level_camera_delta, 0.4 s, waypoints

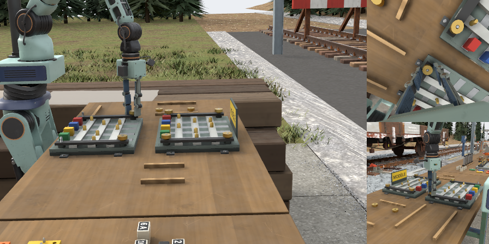R -194 379 1777, -1 100 -1, 74 0 -67, 37. Base. Camera 439, -1 24 97, 100 2 0

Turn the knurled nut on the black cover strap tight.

R499503502501388501499 B500500500
